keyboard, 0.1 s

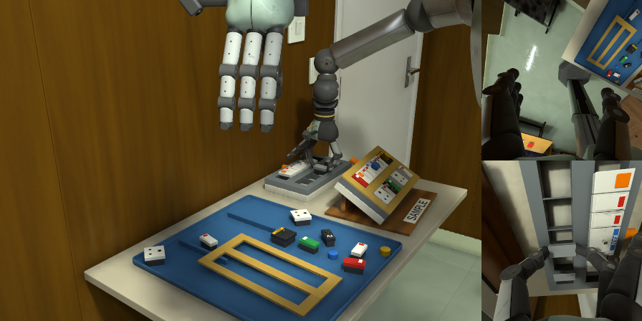R 234 537 1374, -1 100 1, -78 -1 63, 38, tips 0 -28 145, 23 104 128, 0 28 146, -23 86 142. L 23 142 583, 0 100 0, 28 0 96, 126, tips 0 76 145, 23 -74 147, 0 -74 147, -23 -74 147. Base. Camera 598, -1 35 94, 100 2 0

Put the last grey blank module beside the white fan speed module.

R> r1 x14 thumb 0 -10 3 middle 0 14 5 ring 0 -1 0
